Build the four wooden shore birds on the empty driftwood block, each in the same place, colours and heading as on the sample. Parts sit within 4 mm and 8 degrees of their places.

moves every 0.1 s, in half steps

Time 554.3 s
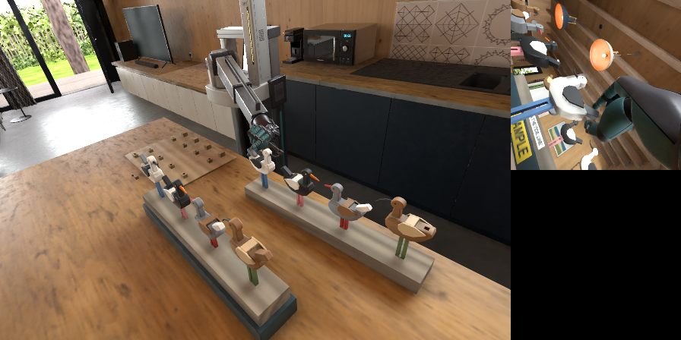C533 R482615457443515419537417458010t515527622i515568623m507536585r492531575l482532566e488621534

R501498508
R507496514m500500501
R513496521
R512492525502500498500
R492482526506506498500
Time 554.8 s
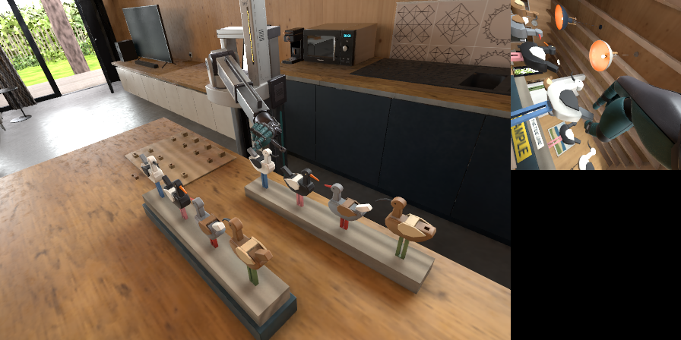C533 R485614462444516419537417458011t515527623i515568623m507536587r491531578l482532570e490620538

R464476524510512497500
R434486522516520495500
R412500520522524495500
R404512520524526494500
R402518520523528491500
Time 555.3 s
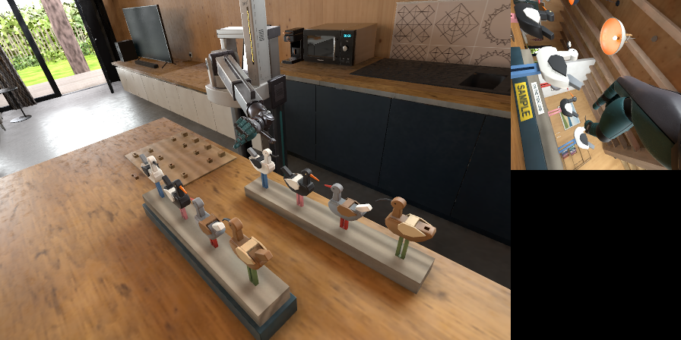C533 R466613468431531434524425439011t515527623i515568623m507536587r491531578l482532570e483610543

R403520518523528491500
R401520517523530489500
R401522517523530487500
R403522518523528487500
R401520517521528485500
